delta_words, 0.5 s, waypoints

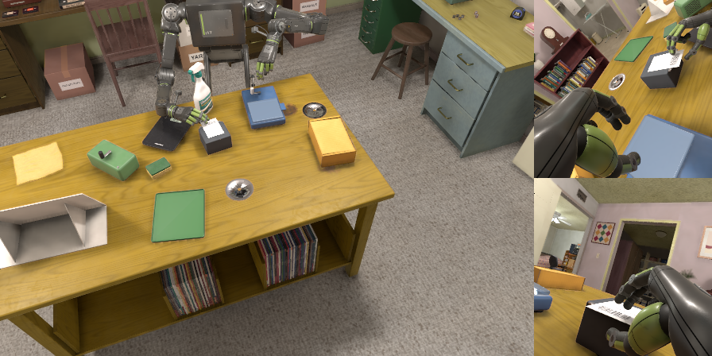R -327 1285 1444, 82 54 -21, 38 -77 -51, 33, tips 15 22 124, 24 71 125, 6 71 125, -10 40 66, -22 39 60. L -53 1158 1613, -8 98 -20, 37 21 90, 39, tips 15 -20 125, 23 -74 126, 6 -74 125, -10 -40 66, -21 -39 59. Base. Camera 2125, -2 76 65, 100 3 0

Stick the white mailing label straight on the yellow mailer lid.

R right 4 near 4 close 16t500507500i500490500m500492500r500500500l500499500 L right 0 tipaway 1 open 1t500500500i500499500m500500500r500500499l500500499 B501500500
